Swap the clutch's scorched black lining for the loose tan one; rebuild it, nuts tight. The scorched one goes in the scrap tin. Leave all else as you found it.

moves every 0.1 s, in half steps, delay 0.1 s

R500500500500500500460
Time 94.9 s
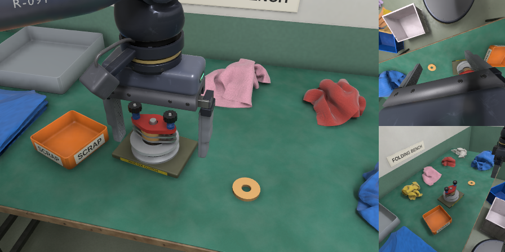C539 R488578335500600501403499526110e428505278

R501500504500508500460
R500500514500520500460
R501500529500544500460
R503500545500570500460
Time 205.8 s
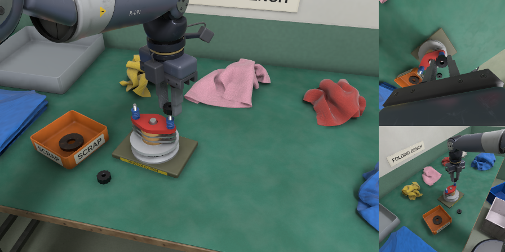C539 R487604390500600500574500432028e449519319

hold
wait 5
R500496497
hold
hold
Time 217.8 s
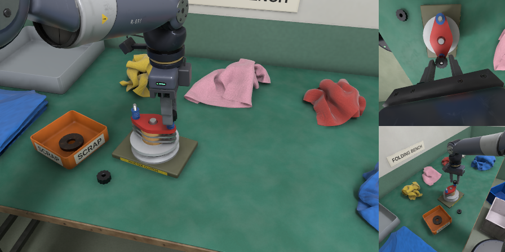C539 R487609390500600500490500600036e450520320

R499498498498380501500
R500500500498380501500
R499500498500380500500
R500498497500380500500
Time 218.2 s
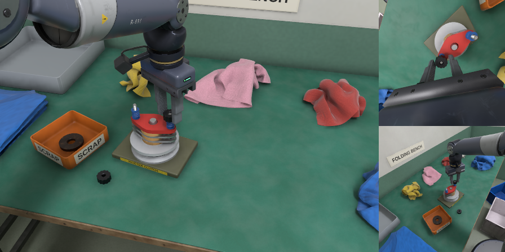C539 R487609390500600500416500554036e450520321

R500498497500382500500
R500500500500382500500
R499498498498380501500
R499498498498382501500
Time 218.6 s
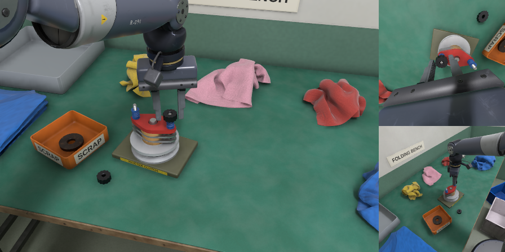C539 R487609390500600500405500469036e450520321

R502500499500382500500
R502500499500382500500
R499498498500382500500
R499498498500390500464
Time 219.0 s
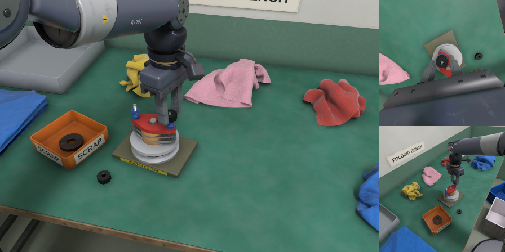C539 R487609390500600500464500407036e450520321

R499498498500428500500
hold
hold
R500500500502508499500
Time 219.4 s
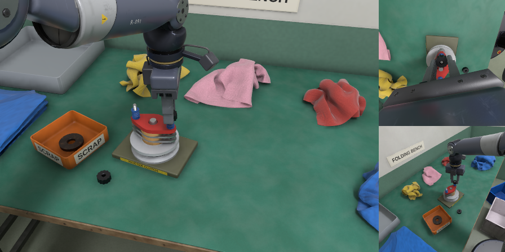C539 R487609389500600500495500400028e450520321

R500500500502550499500
R500500500502594499500
R500500500502614499500
R500500500502620499500
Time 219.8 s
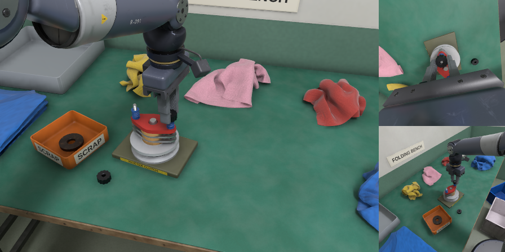C539 R487609390500600500441500419028e450520321

R502500499502620499500
R499500498502620499500
R499500498502618499500
R499500498502620499500
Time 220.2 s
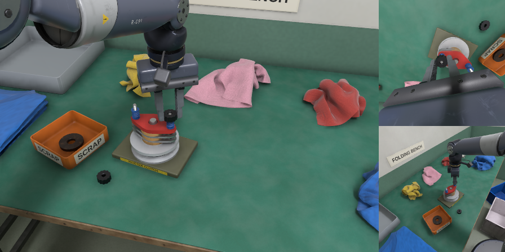C539 R487609390500600500400500496028e450520321

R499500498502618499500
R499500498502620499500
R498500497502622499500
R496500498500620500500
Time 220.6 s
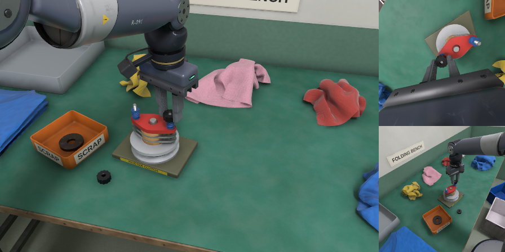C539 R488609390500600501434500576028e450520320

R496500498500618500500
R497500500500620500500
R497500500500618500500
R497500500500618500500
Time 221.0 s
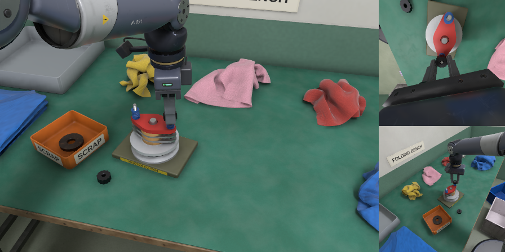C539 R488609389500600500517500598028e450520321

R496500501502620499500
R496500501502620499500
R497500502502618499500
R497500502502618499500
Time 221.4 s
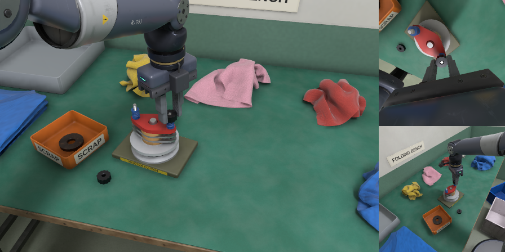C539 R487609389500600499588500548028e450520321

R497500502502620499500
R497500502502614499500
R498500501503572498500
hold
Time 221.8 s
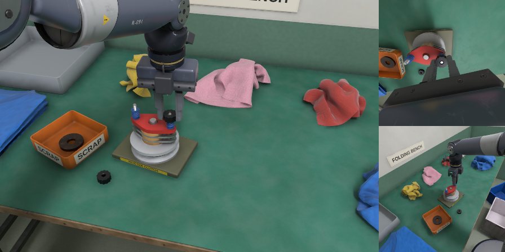C539 R487609389499600500597500476028e450520321

hold
hold
R500500503500500500510
R500500503500500500508
hold
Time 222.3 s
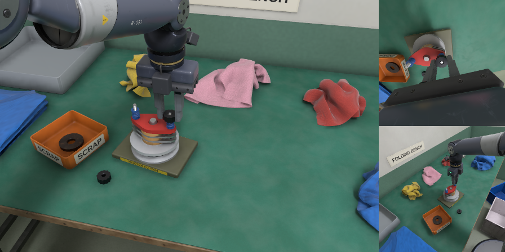C539 R487609390499600500596501474035e450520321

R499498498
R499498498502472499500
R500498497500424500500
R500498497500392500500
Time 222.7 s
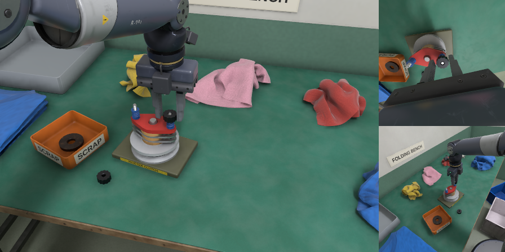C539 R487609390500600500599500490036e450520321

R499498498500384500500
R499498498500380500500
R500498497500380500500
R502500499500380500500
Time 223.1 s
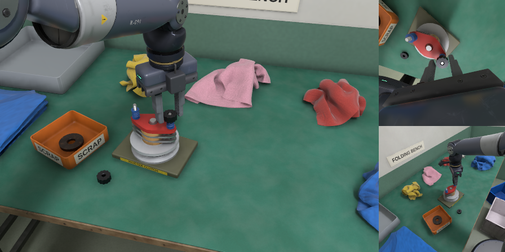C539 R487609390500600500571500570036e450520320

R500500500500382500500
R499498498498380501500
R499498498498382501500
R500500497500380500500
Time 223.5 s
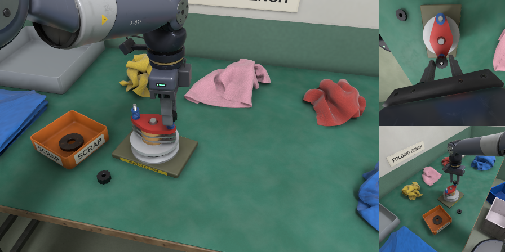C539 R487609390500600500491500600036e450520321

R500500497500380500500
R500498497500382500500
R500498500500380500500
R500498500500382500500
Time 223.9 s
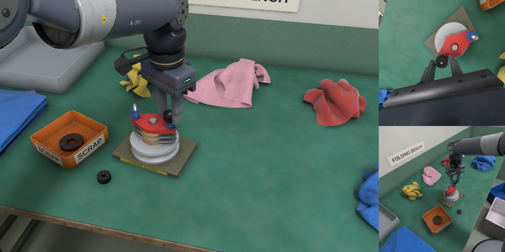C539 R487609389500600500416500555036e450520320

R499498498500380500500
R499500498498380501500
R500500497499380498500
R502498499500380500500
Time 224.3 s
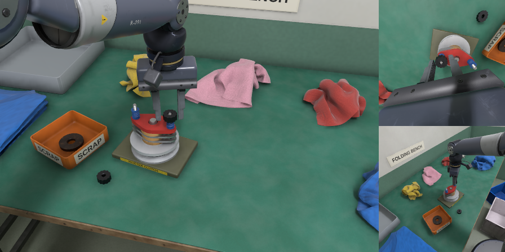C539 R487609390500600500405500469036e450520321

R499498498500382500500
R499500498500382500500
R499498498500382500500
R500498497500408500464
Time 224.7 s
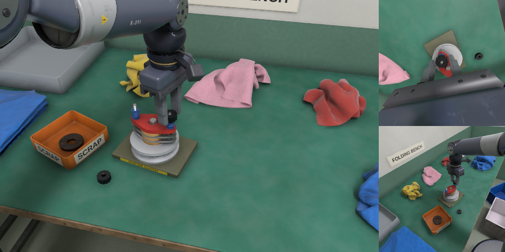C539 R487609390500600501465500406036e450520321

R500498497500456500500
R500498500500488500500
R500498500
R500498500500528500500
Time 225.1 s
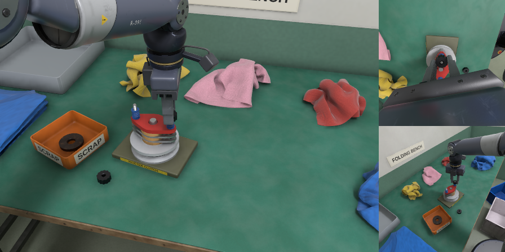C539 R487609389500600500495500400028e450520320

R500498500500576500500
R500498500500608500500
R500498500502616499500
R500498500502618499500
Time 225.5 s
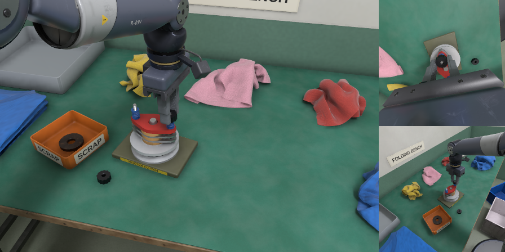C539 R487609390500600500440500420028e450520321

R499498498500620500500
R499498498502620499500
R499498498502620499500
R499498498500620500500
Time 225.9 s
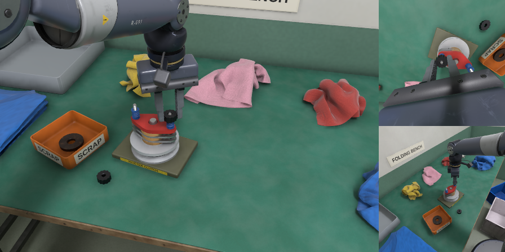C539 R487609390500600500400500496028e450520321

R499498498500620500500
R499498498502618499500
R499498498502620499500
R496498498500618500500
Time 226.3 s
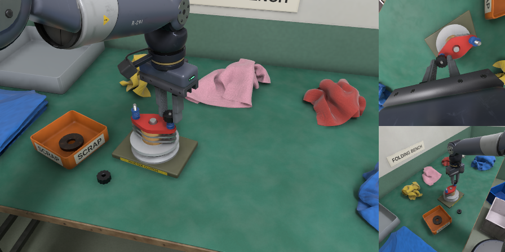C539 R488609390500600500434500575028e450520321

R497498500500620500500
R497498500500620500500
R497498500502622499500
R497498500502622499500
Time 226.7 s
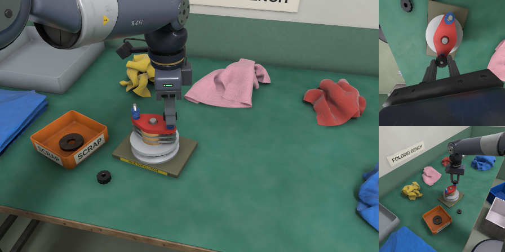C539 R488609389500600500517500598028e450520321

R496500501502620499500
R496500501502620499500
R497500502503620500500
R497498502503620500500
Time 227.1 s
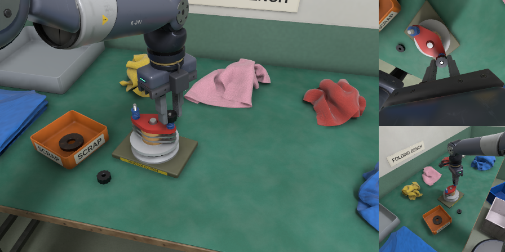C539 R487609389500600500588500548028e450520321

R498498501502620499500
R498498501502592499500
R498498501502544499500
hold
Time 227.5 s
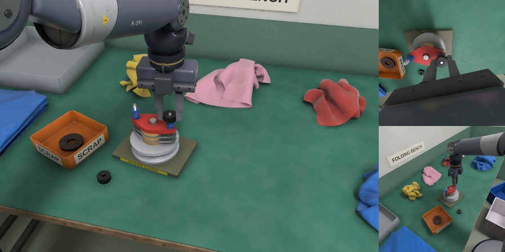C539 R487609389500600500597500476028e450520321

hold
R498498501502500499510
R498498501502500499508
hold
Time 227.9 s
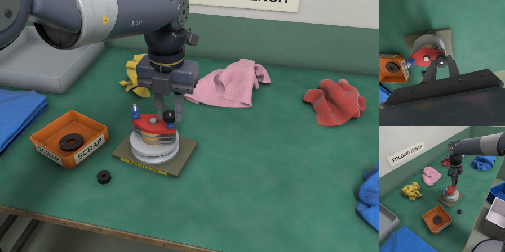C539 R487609389500600500597500474035e450520321

hold
R502500499500490500500
R502500499500450500500
R499500498500406500500
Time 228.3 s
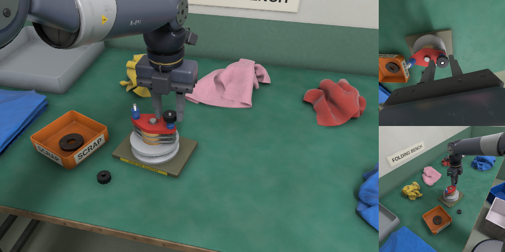C539 R487609390500600500598500481036e450520321

R499498498500384500500
R499498498500382500500
R500498497500380500500
R500498497498380501500
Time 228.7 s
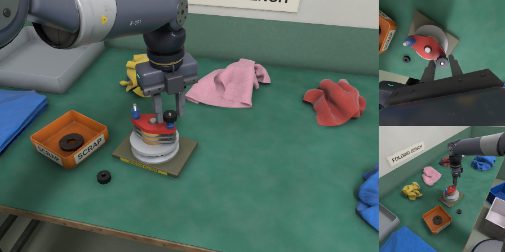C539 R487609390500600500579500561036e450520321

R500498497498380501500
R500500500500380500500
R500500500500380500500
R499498498500380500500
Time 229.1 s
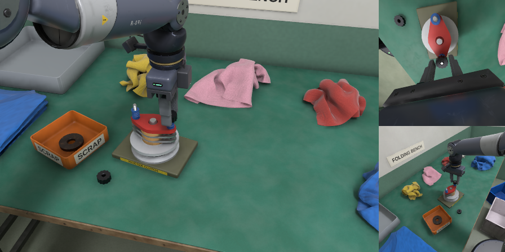C539 R487609390500600500502500600036e450520321

R500498497498380501500
R500498497498380501500
R499500498500382500500
R499500498500380500500
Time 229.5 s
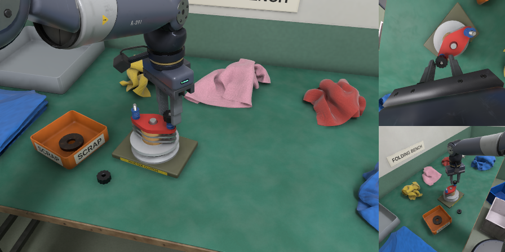C539 R487609390500600500423500564036e450520321

R499498498500380500500
R502498499500382500500
R502498499500380500500
R499500498498382501500
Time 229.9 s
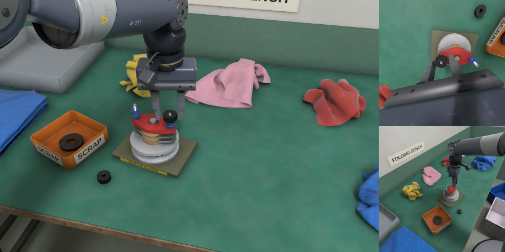C539 R487609390500600501402500480036e450520321

R499500498498382501500
R499498498500382500500
R500498497500380500500
R500498497500390500464
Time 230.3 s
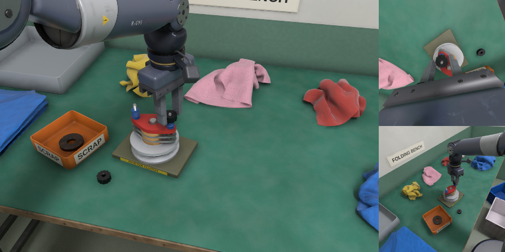C539 R487609390500600500454500411036e450520321

R500500500500430500500
hold
hold
R500500500502508499500
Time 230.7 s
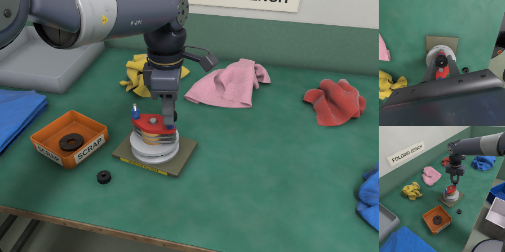C539 R487609389500600500495500400028e450520321

R500500500502550499500
R500500500502596499500
R500500500502616499500
R500500500502618499500
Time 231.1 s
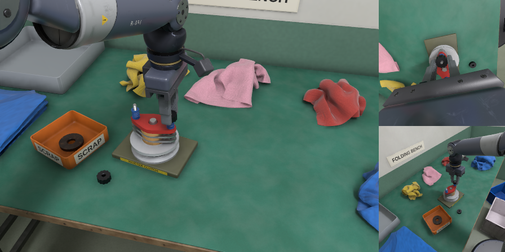C539 R487609389500600500449500414028e450520321

R499500498502618499500
R499500498502618499500
R499500498502618499500
R499500498502620499500
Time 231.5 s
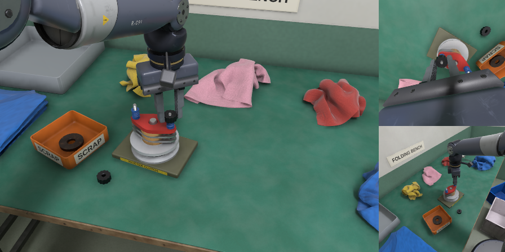C539 R487609390500600500401500485028e450520321

R499500498502618499500
R499500498502620499500
R499500498502620499500
R497500500500618500500
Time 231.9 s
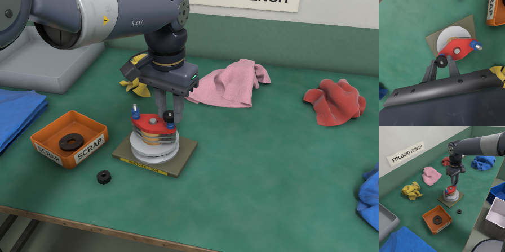C539 R487610390500600500426500567028e450520321

R497500500500620500500
R497500500500620500500
R497500500502620499500
R497500500502620499500
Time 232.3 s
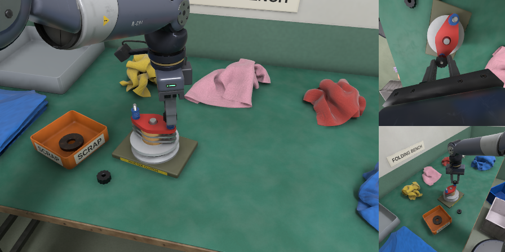C539 R488610389500600500506500600028e450520321

R497500500500620500500
R497500500502618499500
R498500501502618499500
R498500501502618499500
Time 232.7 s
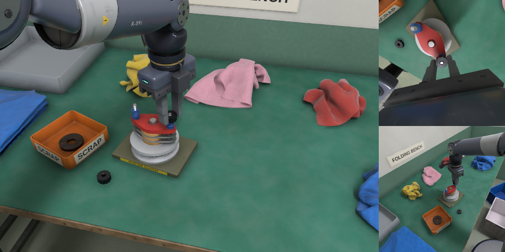C539 R487610389500600500582500557028e450520321

R498500501502620499500
R498500501502610499500
R498500501502568499500
R498500501502526499500
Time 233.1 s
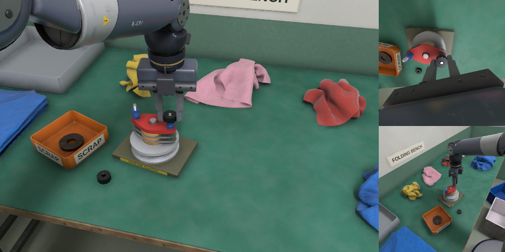C539 R487610389499600500598501479028e450520321

hold
hold
R498500501502500499516
hold
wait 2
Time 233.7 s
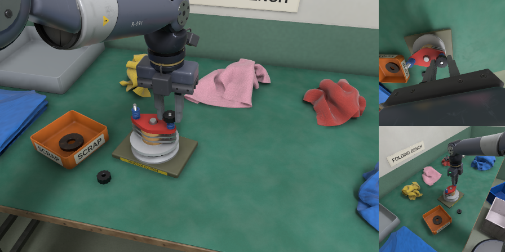C539 R487610389499600500597501474028e450520321

hold
hold
hold
hold
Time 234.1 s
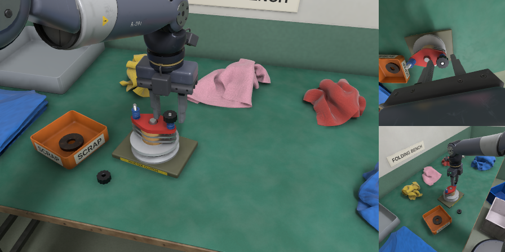C539 R487610390500600500597500474044e450520321

R500496497
R500486497
R499474498500496500500
R499464498500480500500
R495462496500458500500
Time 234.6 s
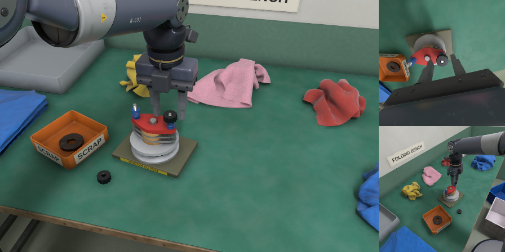C539 R487606390500600500597500477044e449519319

R476470487500436500500
R457482477500420500500
R439490470500408500500
R428496465500398500500
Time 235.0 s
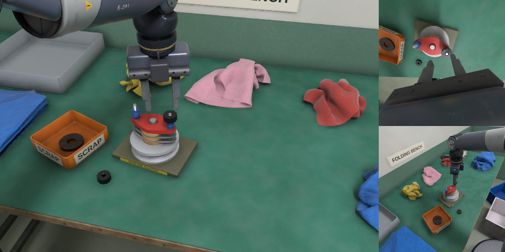C539 R481601386500600501596500528044e444515314

R426498462500394500500
R428502461498394501500
R434510466498394501500
R439518470498394501500
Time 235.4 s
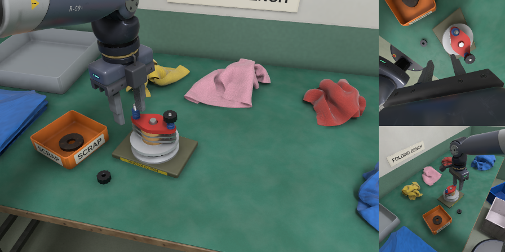C539 R465601378500600500547500588044e436510305

R450528474498396501500
R459536477500396500500
R468548483500394500500
R476556487498394501500
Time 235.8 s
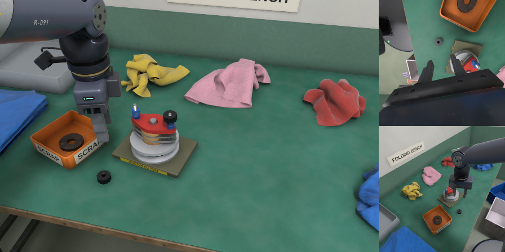C539 R454608373500600501471500596044e433509303

R485564493498398501500
R492564496498408501500
R498550497500430500500
R499532498500458500500
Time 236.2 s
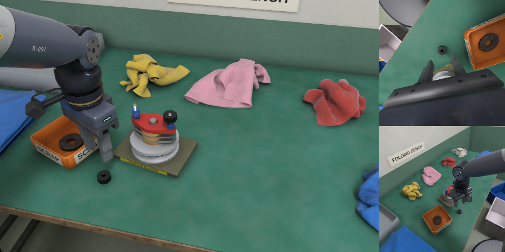C539 R451622372500600500415500553044e434511309

R500514497500480500500
R502504499
hold
R500498500
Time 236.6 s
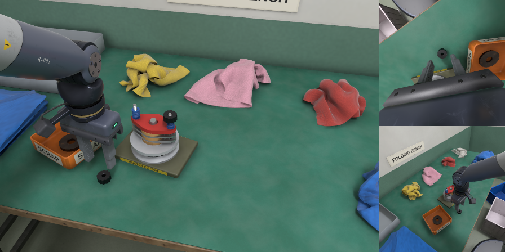C539 R452625372500600500409500541044e435512310

hold
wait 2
R499510498
R499524498
R499542498
